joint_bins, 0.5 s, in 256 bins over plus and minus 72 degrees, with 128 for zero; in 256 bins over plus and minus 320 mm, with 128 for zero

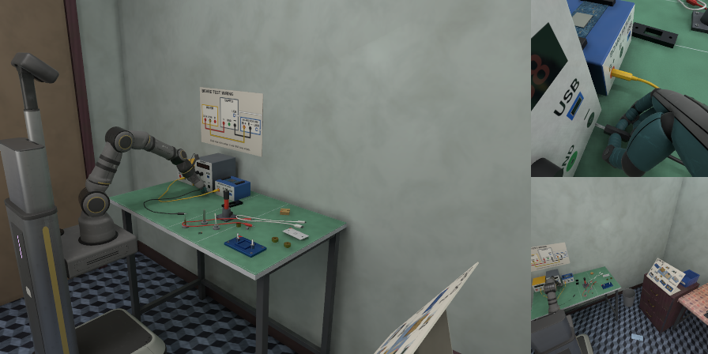R joints 16 20 18 101 -37 40 137, 574 -43 16, 58 32 -75, -8 -89 -44, 0, tips 15 30 90, 16 47 91, 5 38 53. Torso joints 370. Base. Camera -548 -1438 649, 71 63 -30, 67 -75 2

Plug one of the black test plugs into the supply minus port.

129 127 128 128 129 129 126 1 128 125 130 127 131 130 128 128 128 128 128 128 128
